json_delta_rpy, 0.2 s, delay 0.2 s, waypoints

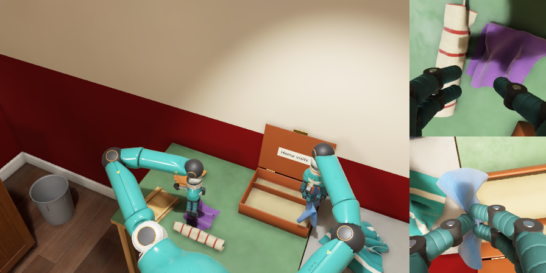R 601 -131 233, 0 0 -100, -9 100 0, 0, tips 0 -12 143, 12 0 145, -12 2 144. L 372 245 120, 1 0 -100, 94 35 1, 33, tips 0 25 145, 12 -25 146, -12 -25 146. Base. Camera -360 -327 1336, 61 44 -66, 59 -81 0

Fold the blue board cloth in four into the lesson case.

{"right": {"position": {"x": -1.3, "y": 0.8, "z": 0.9}, "rotation": {"roll": -0.1, "pitch": -0.1, "yaw": 0.4}, "thumb": {"thumb_x": 0.0, "thumb_y": 10.7, "thumb_z": -4.9}, "index": {"index_x": 0.0, "index_y": -9.1, "index_z": -4.4}, "middle": {"middle_x": 0.0, "middle_y": -6.3, "middle_z": -3.2}}, "left": {"position": {"x": -0.2, "y": 0.2, "z": -0.3}, "thumb": {"thumb_x": 0.0, "thumb_y": 0.9, "thumb_z": 0.1}, "index": {"index_x": 0.0, "index_y": -0.8, "index_z": 0.3}, "middle": {"middle_x": 0.0, "middle_y": -0.4, "middle_z": 0.7}}, "base": {"forward": 50.8, "left": -2.8, "turn_left": 5.7}}
